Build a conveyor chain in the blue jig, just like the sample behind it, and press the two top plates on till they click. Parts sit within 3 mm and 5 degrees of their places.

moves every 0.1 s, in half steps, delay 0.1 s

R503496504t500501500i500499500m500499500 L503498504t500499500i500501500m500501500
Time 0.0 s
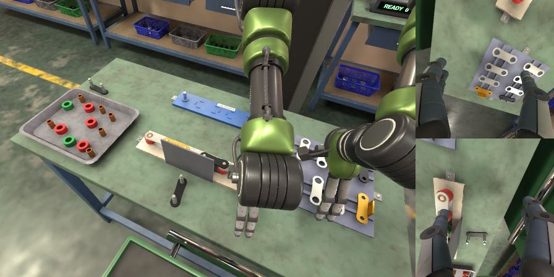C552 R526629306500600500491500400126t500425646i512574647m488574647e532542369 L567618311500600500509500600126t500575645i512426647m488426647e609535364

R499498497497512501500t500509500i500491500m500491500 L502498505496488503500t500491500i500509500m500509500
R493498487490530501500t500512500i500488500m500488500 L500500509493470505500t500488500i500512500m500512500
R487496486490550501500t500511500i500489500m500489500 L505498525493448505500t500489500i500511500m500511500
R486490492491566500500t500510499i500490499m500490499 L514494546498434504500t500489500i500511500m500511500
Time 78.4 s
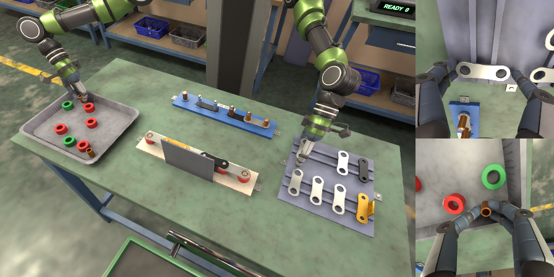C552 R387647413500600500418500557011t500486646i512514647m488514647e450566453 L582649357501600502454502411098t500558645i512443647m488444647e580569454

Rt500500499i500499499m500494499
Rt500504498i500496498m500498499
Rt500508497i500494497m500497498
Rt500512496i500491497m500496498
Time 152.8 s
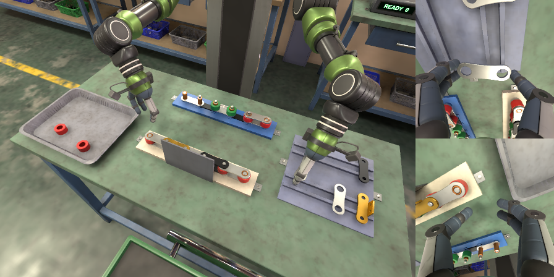C552 R453634378500600500429500571043t500469645i512530647m488530646e477569469 L571638335501600501436501423087t500553645i512449646m488449646e582569434

R378506452 L437490582502546501500
R378506452 L437490582500546500500
R378508452 L438490580501546503500
R380508453 L438490580501546503500
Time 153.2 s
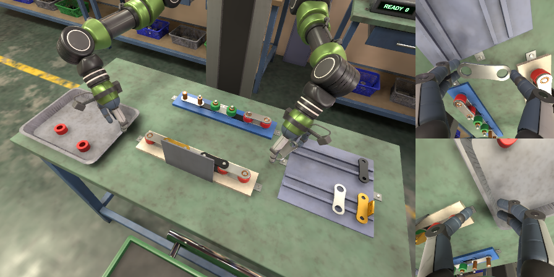C552 R430636368500600500429500571043t500469645i512530647m488530646e464568449 L559636350502600500416502446086t500553645i512449646m488449646e582569446

R383510455 L438490580502544501500
R400516462 L438490580500544500500
R422520471 L438490580500546500500
R456514485 L440490581501546503500
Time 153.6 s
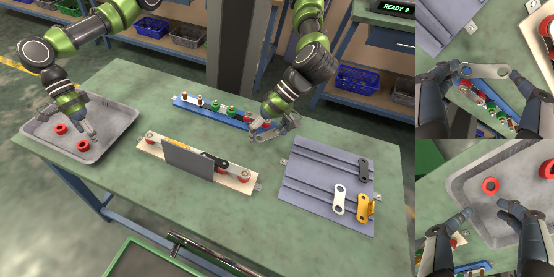C552 R412638361500600500429500571043t500469645i512530647m488530646e454565439 L549634362502600500405502468086t500553645i512449646m488449646e584569452

R481506494 L440490581502546501500
L440490581502544501500
L440490581502546501500
L440490581502546501500
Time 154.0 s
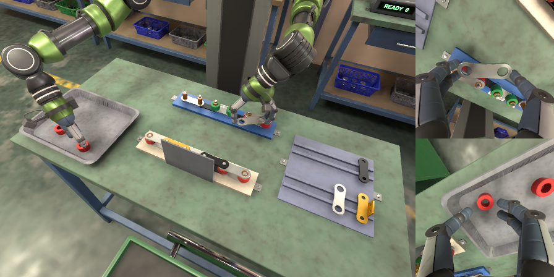C552 R406640359500600500429500571043t500469645i512530647m488530646e449562434 L538633376502600500400502495086t500553645i512449646m488449646e588568456

L438490580501546503500
L440490581501544503500
L442490578502544501500
L449490568502538501500
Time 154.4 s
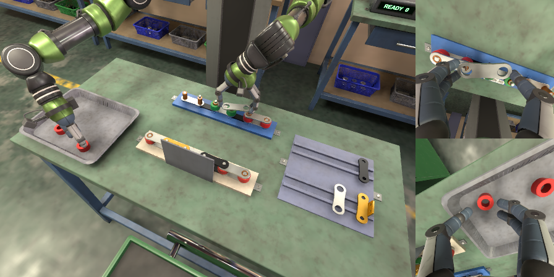C552 R406640359500600500429500571043t500469645i512530647m488530646e449562434 L527631389502600499402502522086t500553645i512449646m488449646e592568457

L459492555502530501500
L475496534501518503500
L489498517
L499498506500504500500
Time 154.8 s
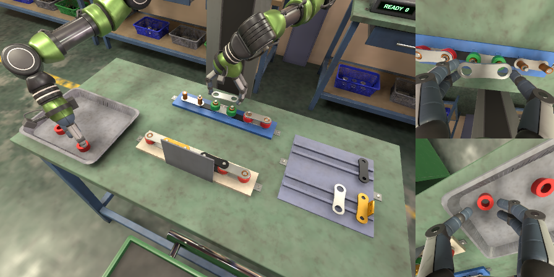C552 R406640359500600500429500571043t500469645i512530647m488530646e449562434 L519630400502600499409502541086t500553645i512449646m488449646e594568455

L501498503
L502498501500500500500
hold
hold
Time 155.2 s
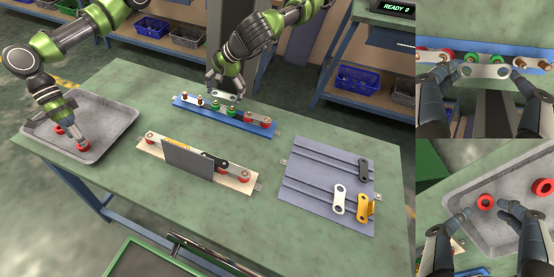C552 R406640359500600500429500571043t500469645i512530647m488530646e449562434 L519630400502600499409502542086t500553645i512449646m488449646e594568455

R502520501 L505514503500508500500
R502542501498500499500 L507528504500516500500
R504550502 L507538504500516500500
R504542502 L505536503
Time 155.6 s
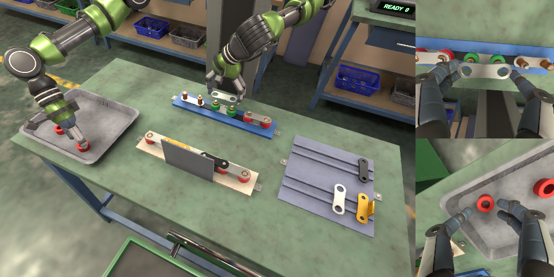C552 R406643359500600500429500570043t500469645i512530647m488530646e448562433 L519632400502600499411502545086t500553645i512449646m488449646e594568454

R502524501 L504534502
L503530504
R501500503 L503524504
L502516501
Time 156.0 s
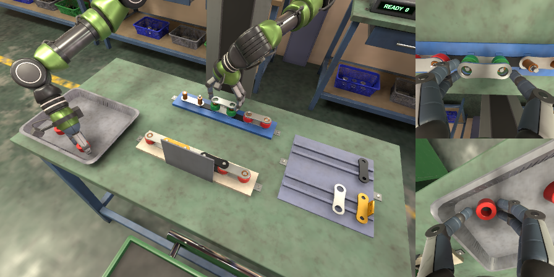C552 R406649359500600499429501570043t500469645i512530647m488530646e447561432 L520638400502600500413502549086t500553645i512449646m488449646e593568454

L502512501
L502510501
L502508501
hold
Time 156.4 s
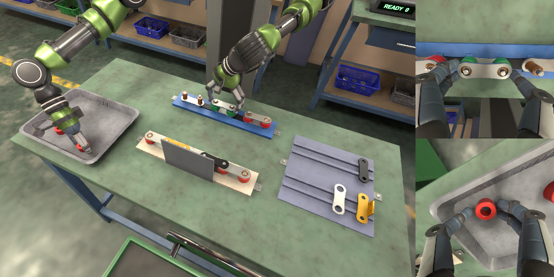C552 R406649359500600499429501571043t500469645i512530647m488530646e447561432 L520641400502600500413502549086t500553645i512449646m488450646e593568453

hold
hold
hold
Rt500508500i500492500m500492500 L502500501t500495500i500504500m500504500
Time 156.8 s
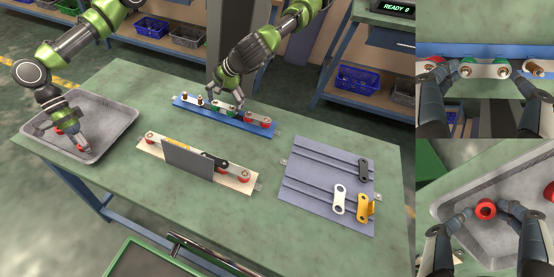C552 R406649359500600499429501571043t500469645i512530647m488530646e447561432 L520642400501600500413501549086t500553645i512449646m488450646e592568453

Rt500502500i500499500m500499500 L502498501t500499500i500500501m500500501
Rt500505499i500496499m500496499 Lt500501500i500498500m500498500
Rt500505500i500495500m500495500 L502494501t500503500i500497500m500497500
Rt500504500i500495500m500495500 L504480500t500504500i500497500m500497500
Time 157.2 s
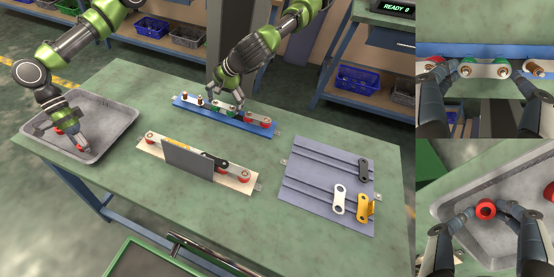C552 R406649359500600499429501571035t500474645i512526646m488526646e447561432 L520642400502600500413502549090t500554645i512447647m488448647e592568453

Rt500503501 L510462499500498500500
Rt500501500i500499500m500499500 L531454485500486500500t500501500
Rt500505498i500497499m500498499 L556454469500474500500
Rt500509497i500494498m500495498 L579468454500462500500
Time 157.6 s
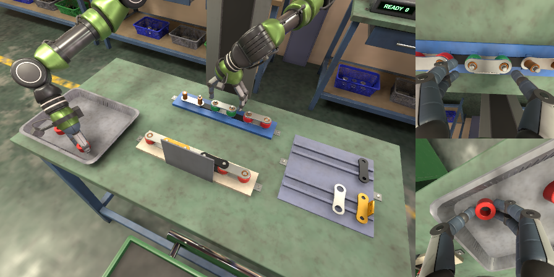C552 R406649359500600499429501571030t500476646i512523647m488523647e447561432 L522636399501600500411501545095t500557645i512445647m488445647e593568455

R504496502t500510497i500493498m500493498 L590482447500458500500t500499501
R509478505i500492498 L597496443498454499500
R518460510m500493498 L598502442498454499500
R542444523 L599506444498454499500
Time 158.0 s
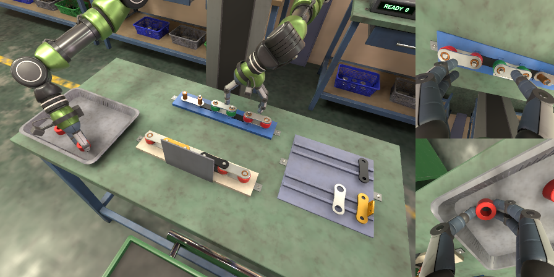C552 R407647359500600499429501571028t500478645i512523646m488523646e447561432 L537633389501600500402501522094t500556646i512445647m488445647e592567462

R570442538 L599508444498454499500
R595450552 L600510443498454499500
R607460558 L600510443499454497500
R614472562 L600508443499454497500
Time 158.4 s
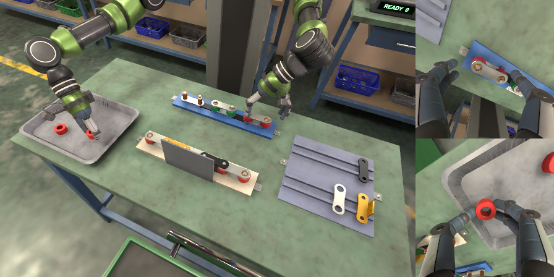C552 R418638365500600499429501571028t500478645i512523646m488523646e457566443 L554634380501600500400501494094t500556646i512445647m488445647e586567465

R614480562 L598508442499456497500
R616484563 L598508442498456499500
R614484562 L598508442498454499500
R613484564501500498500 L598508442498454499500
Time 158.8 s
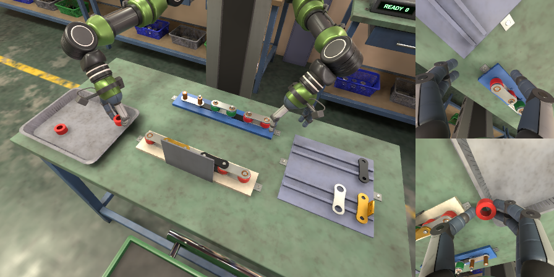C552 R438635376500600499429500571028t500478645i512523646m488522646e471569459 L571636370501600501405501468094t500556646i512445647m488445647e581568461

R613484564 L598508442499454497500
R613484564 L597508443501454498500
R615484565 L597508443501454498500
R613484564 L597508443498454499500
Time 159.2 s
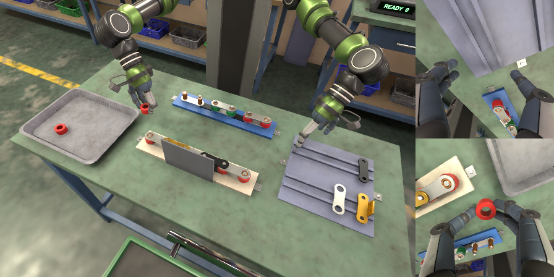C552 R457632387500600500429500571028t500478645i512523646m488522646e480568475 L588637359501600501418501443094t500556646i512445647m488445647e579569453

R613484564 L597508443498456499500
R613484564 L595506442498456499500
R613486564 L595506442499456497500
R612486563500500500500 L595506442499454497500
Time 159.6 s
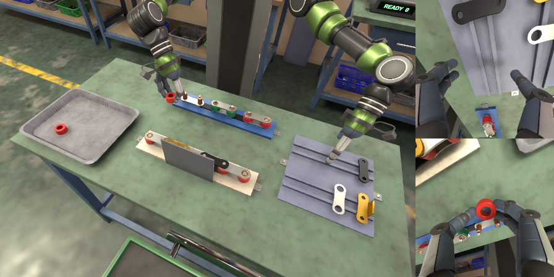C552 R477629398500600500429500571028t500478645i512523646m488522646e480564493 L605639349500600501436501423094t500556646i512445647m488445647e582569442

R608486561 L593506446501456498500
R594486553 L580506453500462500500
R576488544 L564504462498470499500
R548492529 L540502476498480499500
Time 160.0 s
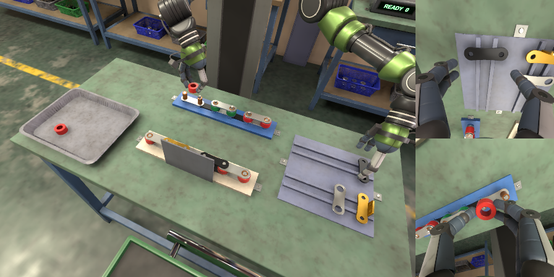C552 R495627408499600500429499571028t500478645i512523646m488522646e465560503 L620640340500600502457501410094t500556646i512445647m488445647e587569431

hold
hold
hold
R499500502501500498500
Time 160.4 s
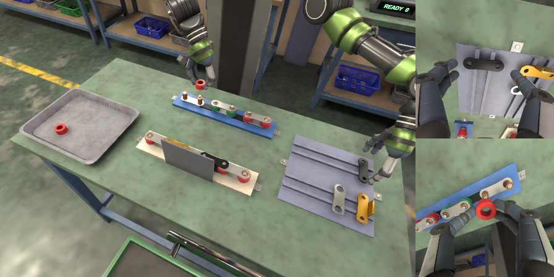C552 R499626410500600500429500571028t500478645i512523646m488522646e458559503 L624640338500600501463501407094t500556646i512445647m488445647e589568428

hold
hold
hold
hold
hold
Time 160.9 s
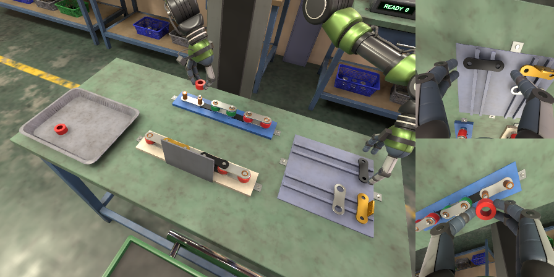C552 R499626410500600500429500571028t500478645i512523646m488522646e459559503 L624640338500600501463501407094t500556646i512445647m488445647e589568428

hold
R499500502
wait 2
R496530500 L496520503501500498500
R494558499 L496542503
R494564499 L496552503
R498548499 L497542501
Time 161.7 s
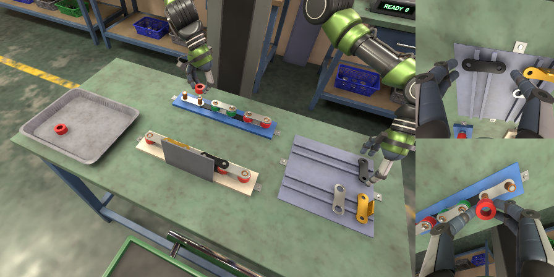C552 R498632410500600501429500571028t500478645i512523646m488522646e460559503 L623645338501600502463502407094t500556646i512445647m488445647e590568428

R500530500 L499524502
R499520502 L499510502
R498514504
R498512504
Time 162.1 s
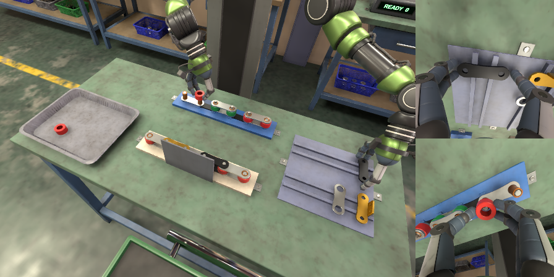C552 R498638409500600501429500571028t500478645i512523646m488522646e461560501 L623649338501600502463502407094t500556646i512445647m488445647e590568426

R499516502
R499522502
R500524500
R499524502
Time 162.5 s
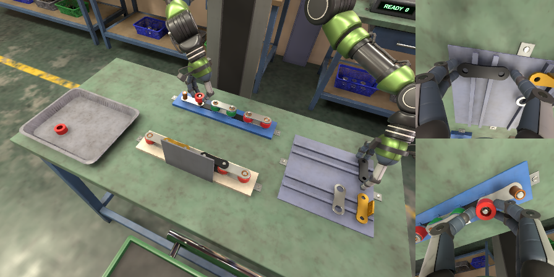C552 R498641409500600500429500571028t500478645i512523646m488522646e461560501 L623649338501600502463502407094t500556646i512445647m488445647e590568426

R499518502
R501512503
R501506503
hold
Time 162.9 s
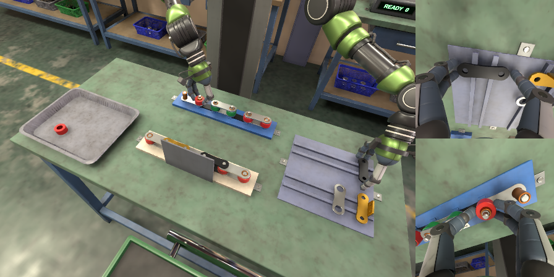C552 R498644409500600500429500571028t500478645i512523646m488522646e461561500 L623649338501600502463502407094t500556646i512445647m488445647e590568426

R499500502
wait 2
Rt500504499i500496499m500497499 Lt500493500i500508500m500508500
R499498502t500501500i500499500m500499500 Lt500499500i500501500m500501500
Rt500498500i500502500m500502500 Lt500495500i500504500m500504500
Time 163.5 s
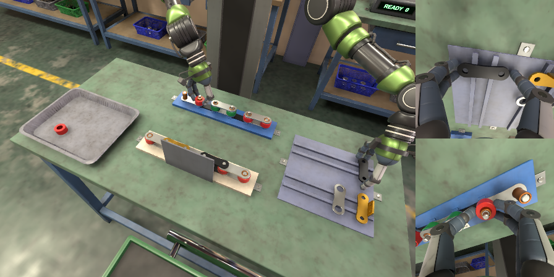C552 R498644409500600500429500571028t500477645i512523646m488523646e461561500 L623649338501600502463502407087t500553646i512448647m488449647e590568426

R499494502t500497500i500503500m500503500 Lt500501500i500504500m500504500
R497480501t500496500i500504500m500504500
R491464500t500494500i500505500m500505500 Li500499500m500505500
R461452492500502500500 Lt500496500i500501500m500501500
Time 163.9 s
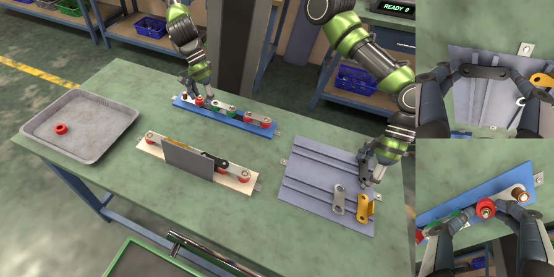C552 R498643409500600500429500571035t500474645i512526647m488526646e461561500 L623649338501600502463502407086t500554646i512450647m488451647e590568426

R427450483500504500500m500503500 Lt500491500i500503500m500502500
R396464473500506500500 Lt500487500i500508500m500505500
R378480468499506502500 Lt500489500m500506500
R371496466499506502500t500499500 L500496500t500489500i500510500m500508500
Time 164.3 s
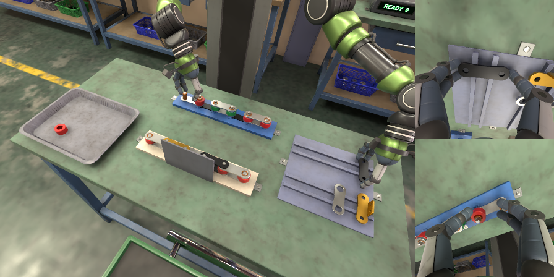C552 R483635405501600500431500573042t500470645i512530647m488529646e476560502 L623649338501600502463502407083t500551646i512449647m488451647e590568426

R367502464 L497494501500502500500
R366506466500506500500 L484494509500508500500
R366506466 L468494521500516500500m500508500
R365506468502506501500 L447490535500526500500
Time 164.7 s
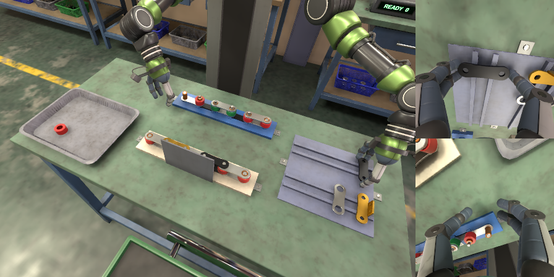C552 R463636399501600500433501574043t500469645i512530647m488530646e485564492 L622649339501600502460502408083t500550645i512450647m488452647e590568427

R365506468501506503500 L432484545500536500500
R367506469501506503500 L421480553500542500500
R368506467499506502500 L415478556500544500500
R368506467499506502500 L414480558500544500500
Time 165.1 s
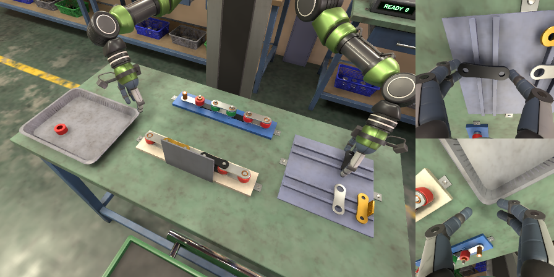C552 R440637393500600500436500577043t500469645i512530647m488530646e483568475 L611646346502600501442502418083t500550645i512450647m488452647e585569434

R369504465500506500500 L414480558502544501500
R369504465502506501500 L414480558501546503500
R371504466502506501500 L415480556501546503500
R370506468501506503500 L415480556501546503500
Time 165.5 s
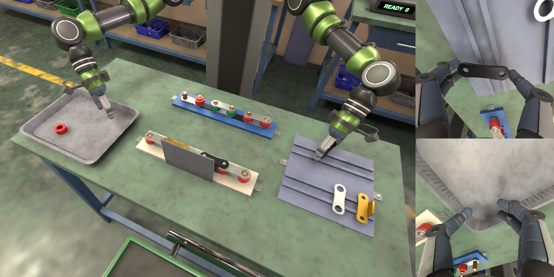C552 R418638387501600500439500579043t500469645i512530647m488530646e471569460 L595643355502600501423502437083t500550645i512450647m488452647e581569445

R370504468 L415480556500544500500
R371504466499506502500 L415480556500544500500
R374502468 L414480558500544500500
R390502472499506502500 L417480557501546503500
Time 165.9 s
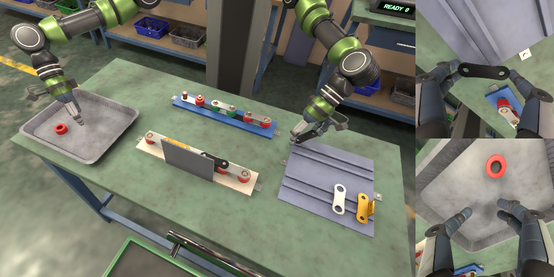C552 R395639380500600500441500581043t500469645i512530647m488530646e454566447 L580640365503600500409503460083t500550645i512450647m488452647e579569454

R412502477 L417480557501546503500
R448500487 L417480557501546503500
R476498494 L417480557502544501500
L417480557502544501500
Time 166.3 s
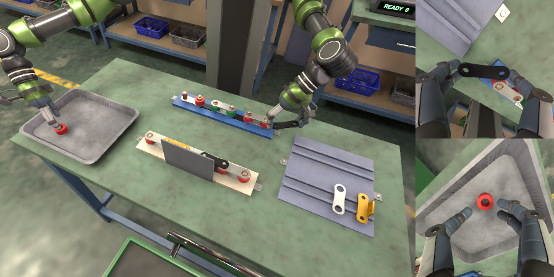C552 R381640376500600500443500582043t500469645i512530647m488530646e440560438 L565636374502600500401502486083t500550645i512450647m488452647e581567461

L417480557502544501500
L418480555501546503500
R502498501500500500500 L418480555501546503500
L418482555501544503500
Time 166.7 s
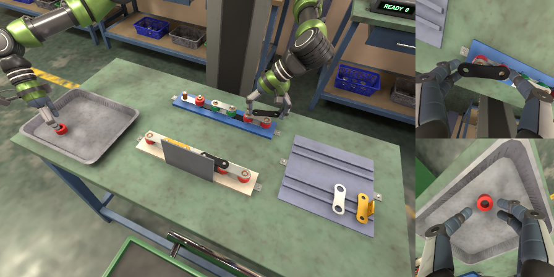C552 R380640376500600500443500582043t500469645i512530647m488530646e439560438 L551633383503600500401503513083t500550645i512450647m488452647e587567465

L419482554502542501500
L429484548502538501500
L442486539501530503500
L466490525501520503500
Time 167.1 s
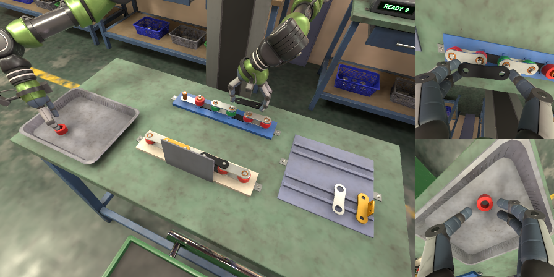C552 R380640376500600500443500582043t500469645i512530647m488530646e439560438 L537630392503600499407503537083t500550645i512450647m488452647e592567462

L484494512
hold
hold
hold
hold
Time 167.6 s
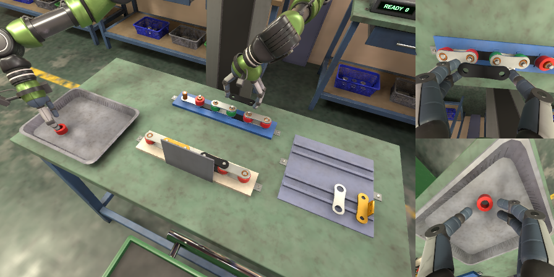C552 R380640376500600500443500582043t500469645i512530647m488530646e439560438 L533629394502600500410502543083t500550645i512450647m488452647e593567461

hold
R504496502 L504500500
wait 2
R504498500
hold
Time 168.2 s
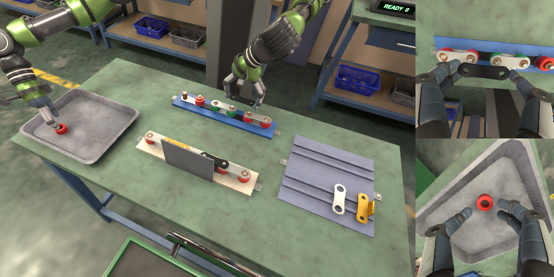C552 R380640376500600500443500582043t500469645i512530647m488530646e439560438 L534630394502600500410502543083t500550645i512450647m488452647e593567461

hold
hold
R504520502 L501518498501500498500
R505542503 L502538496503500495500
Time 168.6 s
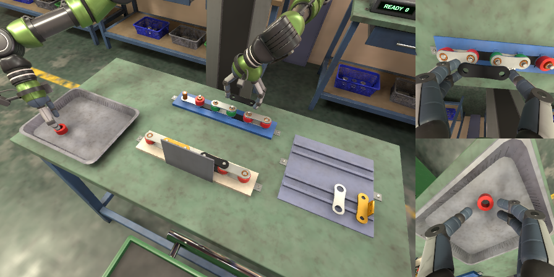C552 R381641376500600500443500582043t500469645i512530647m488530646e439560438 L534630394502600500410502543083t500550645i512450647m488452647e593567460

R506550501 L502546496
R504542500 L501538498
R504526502 L502526501
L501518503
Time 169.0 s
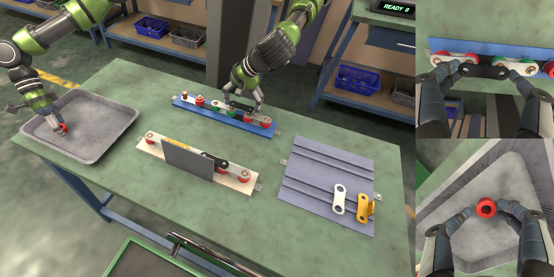C552 R381648376500600500443500582043t500469645i512530647m488530646e437558436 L534637393504600501410503543083t500550645i512450647m488452647e592568458

L503512504
L503512504
L502508501
hold
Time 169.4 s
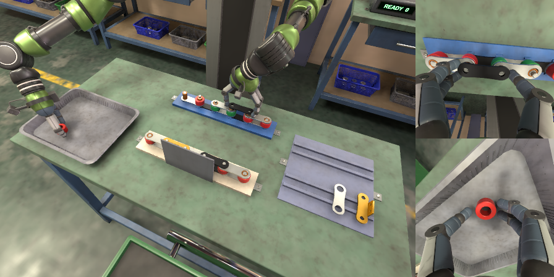C552 R381649376500600500443500582043t500469645i512530647m488530646e436558436 L533639393503600501410503543083t500550645i512450647m488452647e591568458

hold
Rt500504500i500496500m500496500 Lt500493500i500508500m500506500
Rt500511500i500489500m500489500 L504504502t500498500i500503500m500502500
Rt500503500i500497500m500498500 L504502502t500501500i500499500m500499500
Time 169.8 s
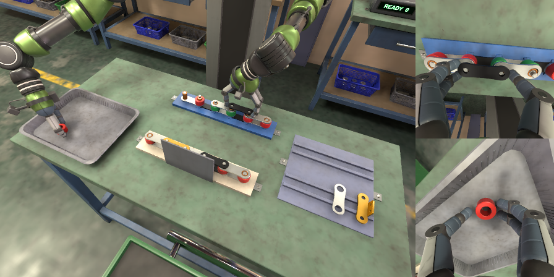C552 R381649376500600500443500582036t500472645i512526647m488526646e436558436 L533639393503600502410502543083t500551645i512449647m488452647e591568458

R502498501t500501500i500498500m500498500 L504498500t500502500i500498500m500498500
Rt500501500i500499500m500499500 L506486497t500503500i500497500m500497500
Rt500505499i500495499m500496499 L513472489499496497500t500504500i500496500m500496500
Rt500509498i500492498m500493499 L528466470498484499500t500507500i500494500m500493500
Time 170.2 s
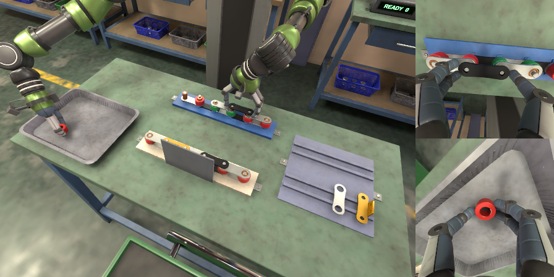C552 R381649376500600500443500582031t500475645i512524647m488523646e436558436 L534637392504600501410503542090t500554645i512446647m488448647e591568458

Rt500499500i500499500m500499500 L543470450498470499500i500497500
Rt500503499i500497499m500498499 L556482435498460499500t500504501
R506496501500498500500t500506499i500494499m500496499 L561492426498456499500t500501501m500499500
R520494504500494500500t500510497i500492498m500494498 L563500422498454499500t500499500
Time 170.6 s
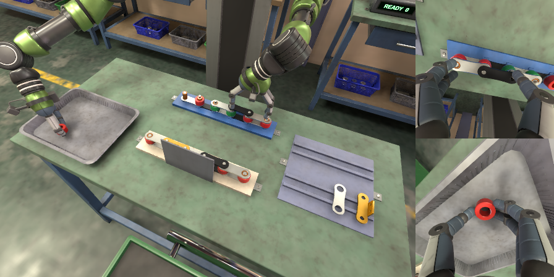C552 R381649376500600500443500582030t500475645i512523647m488522646e436558436 L541634384504600501404503526100t500560645i512443647m488443647e589568459

R541490509500488500500 L563504422499454502500t500498500
R571484516500478500500i500492498m500493499 L564506423499454502500
R599478524500470500500 L564506423498454499500
R616474529500462500500t500508498 L566508424498454499500
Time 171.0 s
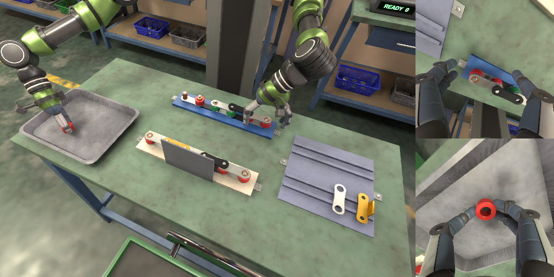C552 R389647378500600500436500577028t500477645i512523647m488522646e441561439 L551634371502600502400502499098t500558645i512443647m488443647e584569455

R625472529500460500500m500493498 L564508423498456499500
R627472530500458500500 L563508425498456499500
R629474531500460500500 L562508424498454499500
R627474535501460498500 L563506422498454499500
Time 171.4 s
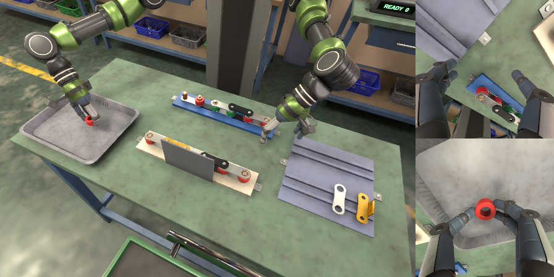C552 R410643383499600500420500559028t500477645i512523647m488522646e457567448 L562636357502600503404502472098t500558646i512443647m488443647e582569448

R625474538501458498500 L563506422498454499500
R623472542501458498500 L563506425498454499500
R623474546501458498500 L563508425496454498500
R621474550499460497500 L562508424496454498500
